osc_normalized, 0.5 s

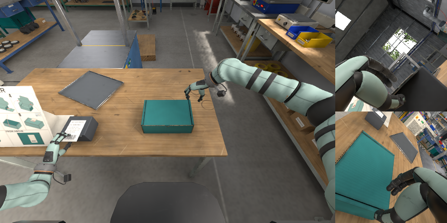R 530 -125 962, 0 0 -100, 34 94 0, 40, tips 13 13 104, 18 65 106, 4 66 105. L 355 453 878, 85 0 -53, -53 0 -85, 25, tips 13 -20 104, 18 -58 105, 3 -57 105. Base. Head 0 48. Camera 113 1 1406, 61 0 -80, 0 -100 0

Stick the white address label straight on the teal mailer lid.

[0.000, 0.000, 0.000, 0.000, 0.000, 0.000, 0.01, 0.000, 0.000, 0.000, 0.000, 0.000, 0.000, 0.000, 0.000, 0.000, 0.000, 0.000, 0.000, 0.000, 0.000, 0.000, 0.70, 0.001, -0.023, 0.000, 0.000, 0.036, 0.000, 0.000, 0.037, 0.000, 0.000, 0.000, 0.000, 0.000, 0.000]
